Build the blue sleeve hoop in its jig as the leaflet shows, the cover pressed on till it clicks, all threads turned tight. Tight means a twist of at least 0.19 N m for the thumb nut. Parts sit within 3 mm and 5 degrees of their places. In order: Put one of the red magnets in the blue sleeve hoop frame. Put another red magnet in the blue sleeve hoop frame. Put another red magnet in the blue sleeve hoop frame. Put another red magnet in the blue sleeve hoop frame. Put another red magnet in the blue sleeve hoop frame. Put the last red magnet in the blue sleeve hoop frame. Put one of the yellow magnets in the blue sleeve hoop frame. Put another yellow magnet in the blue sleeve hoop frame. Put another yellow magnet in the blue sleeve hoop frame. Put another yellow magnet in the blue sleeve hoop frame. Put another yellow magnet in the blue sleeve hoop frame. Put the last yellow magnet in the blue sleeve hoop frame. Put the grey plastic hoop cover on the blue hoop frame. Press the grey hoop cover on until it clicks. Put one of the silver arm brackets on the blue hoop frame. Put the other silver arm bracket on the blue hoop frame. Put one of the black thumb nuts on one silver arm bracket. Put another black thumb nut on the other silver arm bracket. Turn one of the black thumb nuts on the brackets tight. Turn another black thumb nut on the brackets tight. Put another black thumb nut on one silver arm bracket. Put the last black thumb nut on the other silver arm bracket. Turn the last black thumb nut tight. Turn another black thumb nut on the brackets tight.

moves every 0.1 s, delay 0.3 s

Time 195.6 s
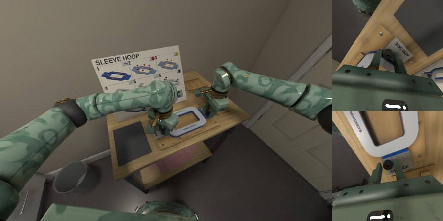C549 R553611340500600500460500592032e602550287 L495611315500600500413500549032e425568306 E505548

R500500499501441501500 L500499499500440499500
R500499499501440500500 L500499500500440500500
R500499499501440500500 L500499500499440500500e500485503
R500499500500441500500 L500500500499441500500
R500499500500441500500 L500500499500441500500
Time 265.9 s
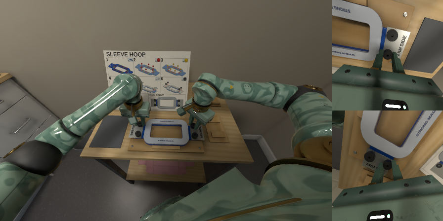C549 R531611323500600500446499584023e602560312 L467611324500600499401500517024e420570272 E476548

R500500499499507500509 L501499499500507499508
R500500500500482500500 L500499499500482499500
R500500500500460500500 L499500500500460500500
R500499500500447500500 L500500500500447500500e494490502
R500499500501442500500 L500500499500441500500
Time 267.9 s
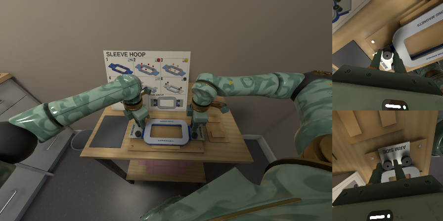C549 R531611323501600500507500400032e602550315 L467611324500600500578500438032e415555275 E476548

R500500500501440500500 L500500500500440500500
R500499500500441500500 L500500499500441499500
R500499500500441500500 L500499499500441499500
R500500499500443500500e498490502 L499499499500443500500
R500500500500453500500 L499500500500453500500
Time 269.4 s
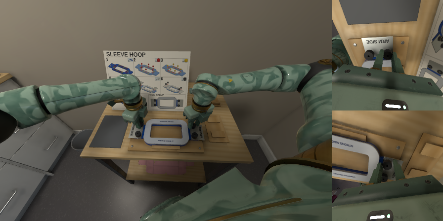C549 R531611323500600500591500541024e602543316 L467611324500600500532500595022e415541277 E476548

R501499499500559499500 L501499500500558500500
R501499499500560500500 L501499500500559500500
R501499499500560500500 L500499499500560500500
R501499499499559500500 L500499499500559500500
R501499499499560500500 L500499499500560500500
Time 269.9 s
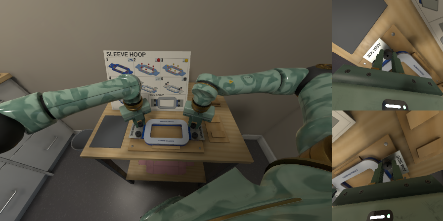C549 R531611323500600500591500458024e602546315 L467611324500600500592500538022e415546276 E476548

R501499499499560500500 L501499499500560500500e501517497
R501499499499560499500 L501499499500560500500
R501499499499560499500 L501499499500559500500
R501499499499560500500 L501499499500559500500
R501499499499559500500 L501499499500559500500
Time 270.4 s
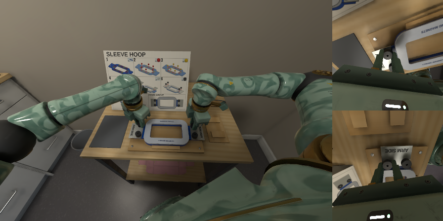C549 R531611323499600500505500400023e603550314 L467611324500600500577500436022e415554275 E476548

R501499498499559500500e500504499 L501499499500560500500
R501499498499559500500 L501498499500560500500
R501499498499560500500 L501498499500559500500
R501499498499560500500 L501498499500559500500e506515497
R501499498499560500500 L501499499500560500500
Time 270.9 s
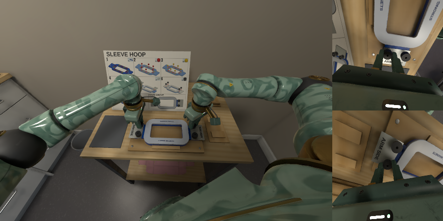C549 R531611323500600501414500450023e603554314 L467611324500600500478500402022e417561274 E476548

R500499499499560500500 L501499499500560500500
R500499499499559501500 L501498500500559500500
R500499499499559501500 L501498500500560500500
R500499499499559500500 L501499499500559500500e507514496
R500499499500557500500 L501499499501557500500
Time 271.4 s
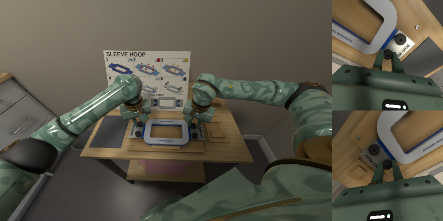C549 R531611323501600500416500554023e602558313 L467611324500600500403500474022e419568272 E476548

R500499499500548500500 L501499499501548500500
R500499499499533500510 L501498500500533500510
R500499499499507500508 L501498500500507500500
R500499499500481500500 L501499499500481500500
R500500500500459500500 L500500499500460500500e495494501
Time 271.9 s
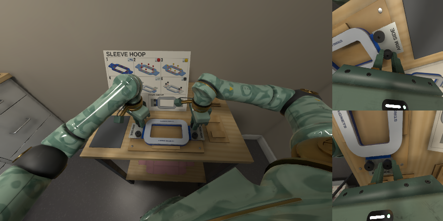C549 R531611323500600501497499600023e602563311 L467611324500600500424500565022e423574271 E476548

R500499500500447500500 L499500500500447500500
R500499500500442501500 L499500500500441500500
R500500499501440501500 L500499499500440500500
R500500499501440500500 L500499499500441500500e494490502
R500499499501441500500 L500499499500441500500
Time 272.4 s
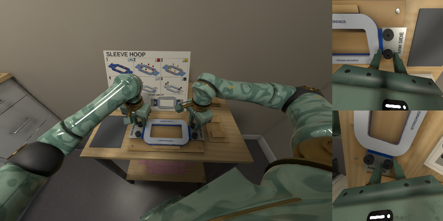C549 R531611323500600500444500583031e602561312 L467611324500600499401500515032e421572272 E476548

R500499500500441500500 L500500500500441500500
R500499500500441500500 L500500500500441500500
R500500500500440500500 L500499499500440500500
R500500499501440500500 L500499499500440499500e496489502
R500499499501441500500 L500499499500441499500
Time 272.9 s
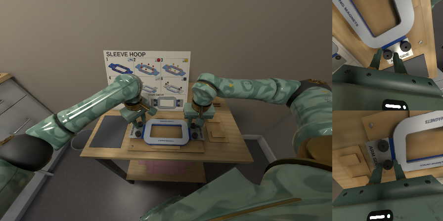C549 R531611323500600500401500489031e602556313 L467611324500600500441500420032e418565273 E476548

R500499499500441500500 L500500499500440500500
R500499500500440500500 L500500500500440500500
R500499500500441501500 L500500500500441500500
R500500499500440500500 L500499499500441500500e498489502
R501500499500441500500 L500499499500441500500
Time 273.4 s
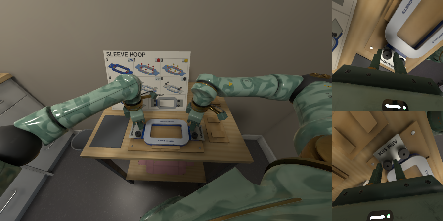C549 R531611323501600500464500407031e602552314 L467611324500600500545500411032e416558275 E476548

R500499500500440500500 L500499499500440499500
R500499500500441500500 L500499500500441499500
R500500499500441500500e499490502 L500500499500441500500
R500500499500441500500 L500500499500441500500
R500499500501440501500 L500499500500440500500
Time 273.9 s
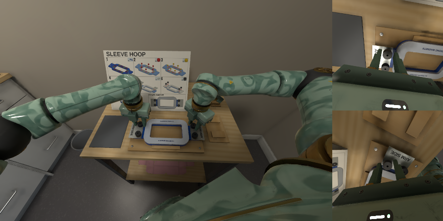C549 R531611323500600500566500425031e602548315 L467611324500600500600500498032e415551276 E476548

R500499500500442500500 L500499500500443500500
R500499500500452500500 L500499499500452500500
R500500499500466500500 L500500499500465499500
R500499499500482500500 L499500500500481500500
R500500499500494500500
